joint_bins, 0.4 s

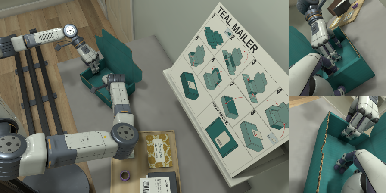R joints 64 24 -88 81 79 -42 -20, 545 20 17, 1 0 -100, 29 96 0, 51, tips 16 13 125, 24 80 125, 6 79 125, -10 40 66, -21 39 59. L joints 39 38 -43 76 98 -71 -74, 551 171 40, 2 -23 -97, -5 97 -23, 12, tips 16 -35 121, 22 -62 124, 6 -62 123, -11 -44 60, -22 -40 53. Torso joints 747. Base. Camera 170 -658 1096, 37 41 -83, 74 -67 0

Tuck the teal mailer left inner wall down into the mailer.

128 128 128 128 128 128 128 129 128 128 128 127 128 128 128 129 128 128 128 128 128 128 128 141 134 119 148 110 121 159 112 127 139 130 129 119 129 128 119 129 128 130 132 128 130 131 128 128 128 128
